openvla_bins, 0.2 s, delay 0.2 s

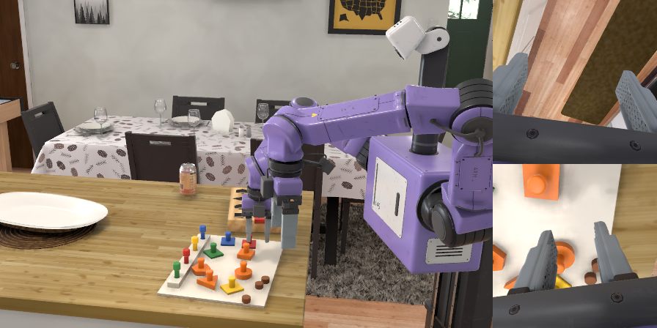R 33 208 1584, -2 95 30, 100 3 -1, 41. L 74 136 1117, -2 96 29, 13 29 -95, 94. Base. Camera 757, 2 -96 -29

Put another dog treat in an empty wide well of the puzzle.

131 145 113 128 128 128 125 128 128 128 128 128 128 255 128 128 128
